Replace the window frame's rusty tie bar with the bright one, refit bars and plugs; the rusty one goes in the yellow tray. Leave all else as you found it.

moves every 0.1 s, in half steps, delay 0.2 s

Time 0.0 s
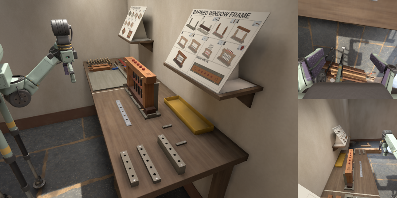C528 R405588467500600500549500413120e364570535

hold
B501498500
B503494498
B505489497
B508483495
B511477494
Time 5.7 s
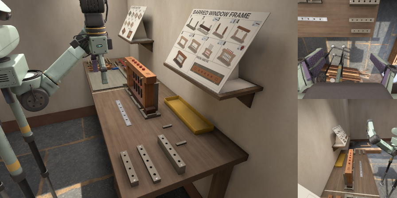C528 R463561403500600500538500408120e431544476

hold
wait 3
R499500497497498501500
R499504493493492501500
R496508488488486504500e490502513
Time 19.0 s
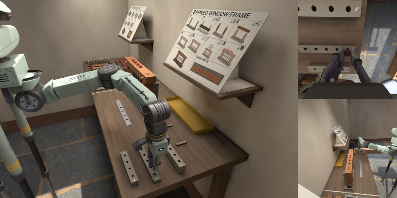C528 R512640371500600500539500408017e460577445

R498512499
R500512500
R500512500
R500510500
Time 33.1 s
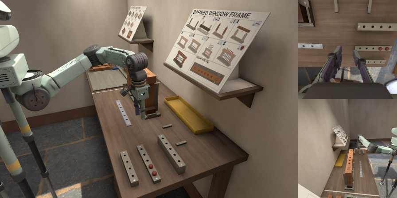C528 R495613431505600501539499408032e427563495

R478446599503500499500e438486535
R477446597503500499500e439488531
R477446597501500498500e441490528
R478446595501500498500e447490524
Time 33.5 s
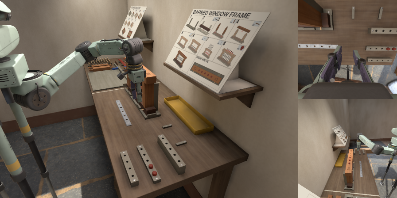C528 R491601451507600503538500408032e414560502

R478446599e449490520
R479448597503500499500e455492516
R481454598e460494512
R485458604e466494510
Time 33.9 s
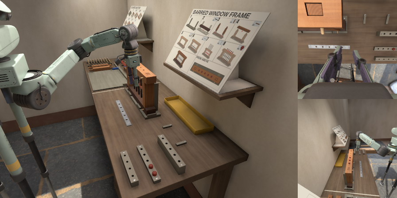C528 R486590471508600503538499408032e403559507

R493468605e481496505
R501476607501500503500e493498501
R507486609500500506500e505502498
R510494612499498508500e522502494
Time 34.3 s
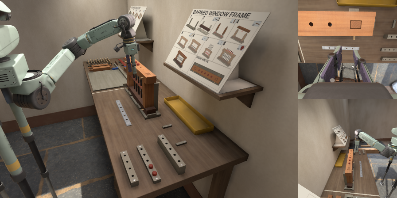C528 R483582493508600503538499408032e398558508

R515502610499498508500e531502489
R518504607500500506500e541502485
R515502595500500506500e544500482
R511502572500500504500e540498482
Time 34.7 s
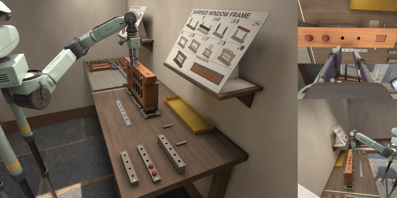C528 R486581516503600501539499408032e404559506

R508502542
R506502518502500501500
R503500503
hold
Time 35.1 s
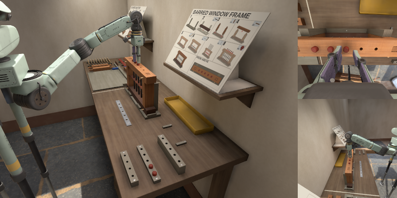C528 R487581529500600499539499408032e410559504

hold
R502518501
R502532501
R502528501500500500479
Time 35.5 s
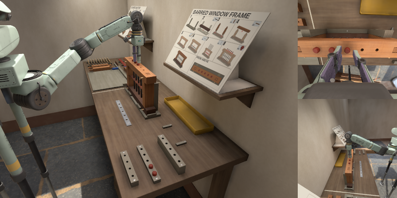C528 R488581529500600500539500408032e410559504

hold
hold
hold
R500500500
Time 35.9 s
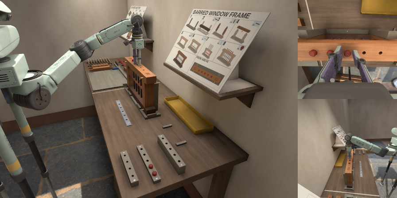C528 R488585529500600500539500408024e409561505

hold
hold
hold
hold
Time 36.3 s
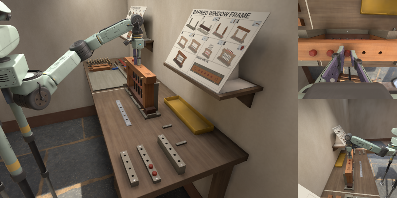C528 R488585529500600500539500408017e409561505

hold
R500482500
R498466495
R497466477501500498500
R492482456503500497500
R489494428503500497500e460492514
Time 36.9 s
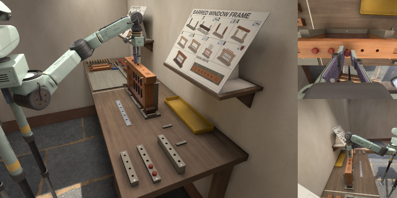C528 R488580527501600500539500408017e409559504

R485498405502500496500e457492515
R485500390500500494500e460496514
R485502390500500494500e469500511
R486508386500500496500e482500506
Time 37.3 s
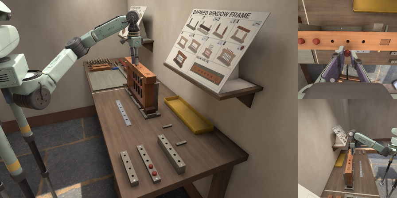C528 R485580510504600503539501408017e401558507

R490512388499500497500e495500502
R502524390e510502498
R510536392e522504494
R517546397e534508490
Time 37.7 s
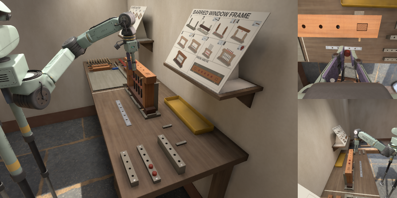C528 R483582487507600505539501408017e399557507

R520552400497500501500e541510489
R522554399497500501500e547512485
R522554401497500503500e551510480
R522554401e556510475
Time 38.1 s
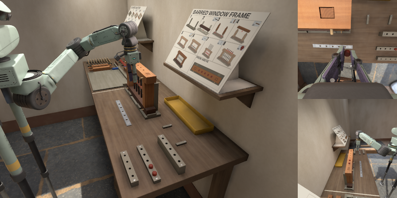C528 R487592466506600504539501408017e407559505

R523552403e556510474
R523552403497500501500e558512470
R522552401e562514465
R521552403497500501500e562514461
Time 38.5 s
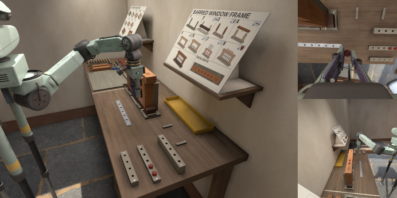C528 R491604445504600503539501408017e420561499

R520552404497500501500e561516456
R521554403499502502500e562516450
R523554401499502502500e564520444
R523552403497500501500e560520443
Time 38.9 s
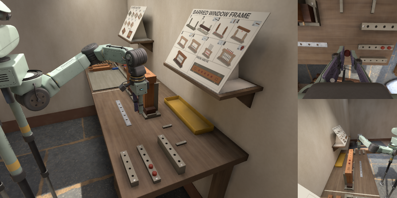C528 R496615425503600502539501408017e433564489

R521552403497500501500e558522438
R520552404497500501500e555524434
R521552403e552526433
R520560409
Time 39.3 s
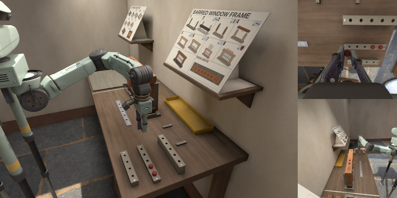C528 R500626405501600501538501408017e445568476

R519564423500500500500
R511562453
R505550478
R502526496498500499500
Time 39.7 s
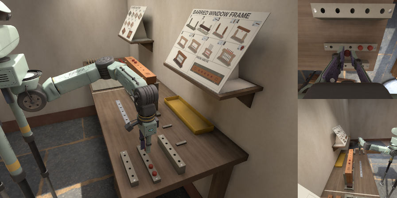C528 R504638389500600501539501408017e454575464

R500510500
hold
hold
hold
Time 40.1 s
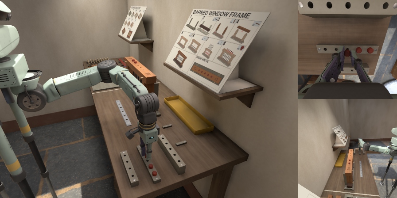C528 R504642388500600500539500408017e455578464

R500504500
R500508500
R500512500e500500500
R500510500e500500500
R500508500
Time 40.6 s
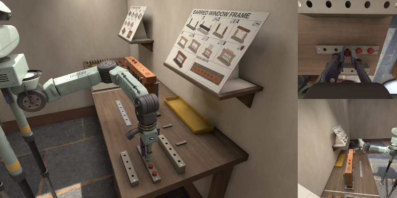C528 R504644388500600501539501408017e455578464

R500508500
R502510501
R500510500
R500510500
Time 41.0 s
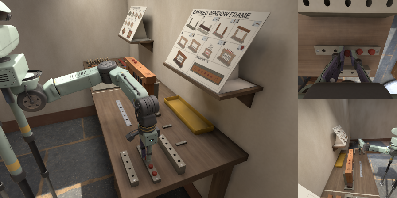C528 R504645388500600500539500408017e455579464

R500512500
R500510500
hold
hold
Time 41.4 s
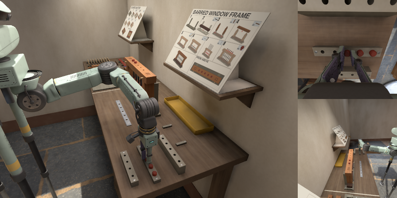C528 R504647388500600501539501408017e455580464

R500502500500500500510
R500500500500500500509
hold
R500500500
R500496500
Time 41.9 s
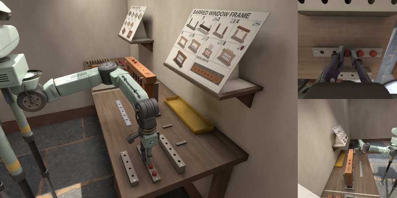C528 R504648388500600500539500408025e455580464

R498478504
R496458514500500500506e488472512
R493446538
R487440562501500498500
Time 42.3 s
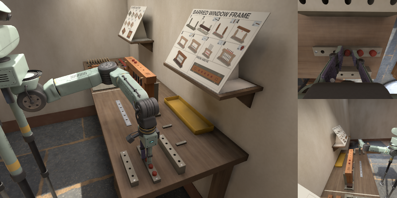C528 R504645389500600500539500408026e454578465

R483442584
R479442593501500498500e447466571
R478442599501500498500e440464571
R479440597e438468565
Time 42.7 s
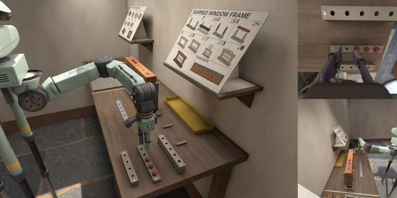C528 R501633402501600501539500408032e446571478

R478442595503500499500e439474559
R479442597503500499500e436476556
R479442597503500499500e436478551
R479440597501500498500e435480547
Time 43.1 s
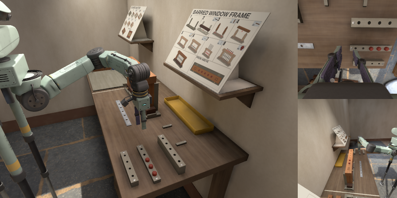C528 R496621422504600501538500408032e432565491

R478440599501500498500e434482544
R478442599503500499500e436484539
R480444596503500499500e439486531
R480442596503500499500e441488528
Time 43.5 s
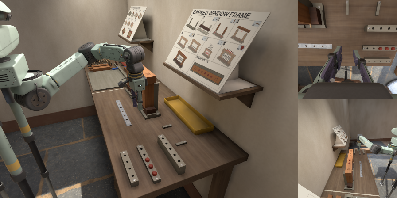C528 R492608443506600502538499408032e418561500

R480442596503500497500e443488524
R478440599e446488521
R480444596501498498500e450488516
R480446596501498498500
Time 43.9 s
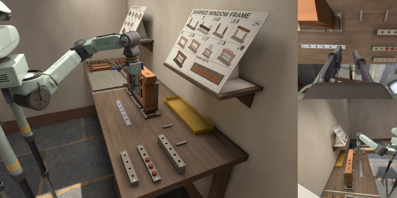C528 R487596463508600503538500408032e406559506

R482450601
R484456606
R489468610501500503500e476496505
R494478614e486496503
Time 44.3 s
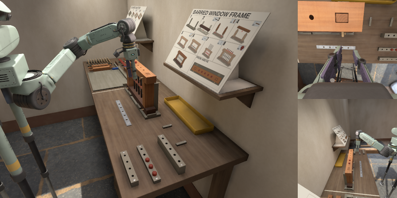C528 R483585483509600503539499408032e398558508

R498488614500500504500e497500501
R502496616500500506500e512504498
R504500616500500506500e519504495
R505502614500500506500e530502491
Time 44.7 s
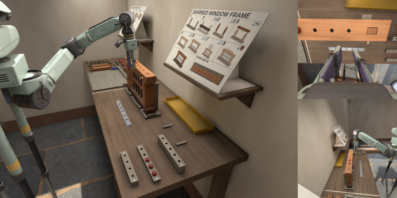C528 R482580507506600502539499408032e397558509

R504502612500500506500e538500486
R505504604500500504500e546500482
R504504584500500504500e546498478
R504502558
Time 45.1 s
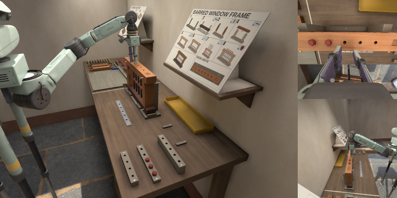C528 R482580530502600500539499408032e405559506

R503500529
hold
hold
hold
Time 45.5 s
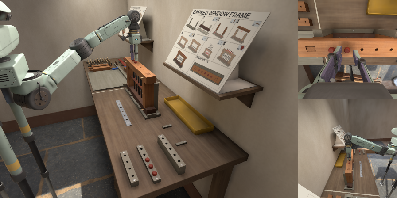C528 R483581541500600499538499408032e410558503

R500510500
R500518500
R502524501
R503520499
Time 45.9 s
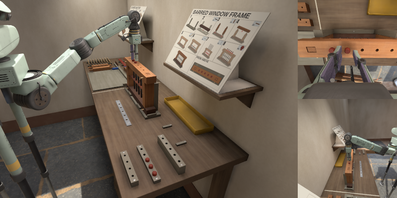C528 R483582541500600500539500408032e409559504

R501512498
R500504500
hold
R500500500500500500479
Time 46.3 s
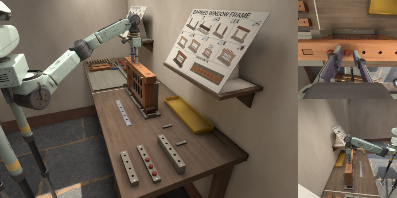C528 R483585541500600500539500408032e408561506

hold
R500500500
hold
hold
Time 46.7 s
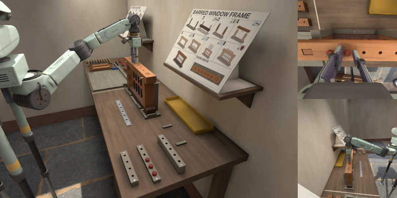C528 R483585541500600500539500408023e408561506

hold
hold
hold
R500482500
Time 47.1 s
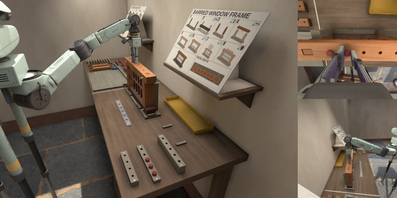C528 R483585541500600500539500408017e408561506

R500466494
R499466476
R500480452501500498500
R498492426502500496500e456496517
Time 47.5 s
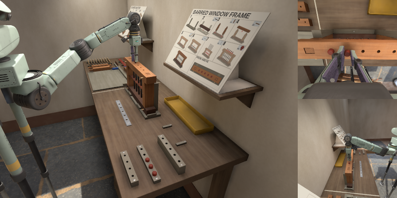C528 R483581540500600500539500408017e409559504

R497500403502500496500e451498519
R495502387500500496500e456498517
R497502382500500496500e468500510
R498502384500500496500e481498505
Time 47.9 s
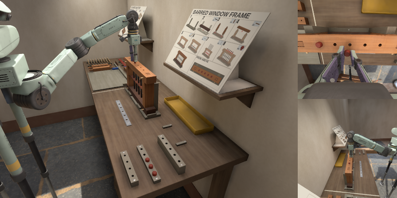C528 R483580523503600503539501408017e400558508

R498502384500500496500e488496502
R500506385e498496499
R504516387499500497500e508498497
R511530390e518502494
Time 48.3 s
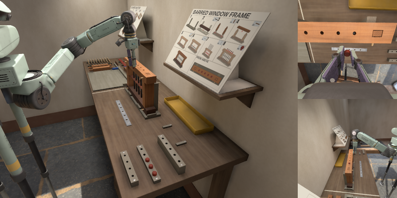C528 R482580500506600504539501408017e397557508

R515542391e529506493
R517550397497500501500e539510490
R521554398497500503500e544510488
R520556400e550510484
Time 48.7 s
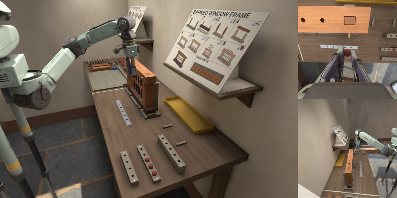C528 R484587477507600504539501408017e402557506

R519554402497500503500e551510482
R518556404e552512478
R522556401e557510472
R521556403499500502500e561512467
